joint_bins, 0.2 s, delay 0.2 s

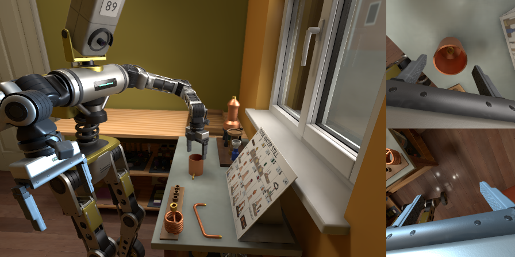R joints 137 102 -125 128 -96 94 -152, 323 -400 262, 20 0 -98, 0 -100 0, 110. L joints 66 50 -84 108 72 -83 120, 408 205 107, 0 0 -100, 88 -47 0, 91. Torso joints 465. Base. Camera 695 -657 579, -31 88 -36, 94 34 2

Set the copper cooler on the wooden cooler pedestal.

128 128 127 128 127 127 128 255 124 126 124 123 123 135 127 210 129 128 128 128
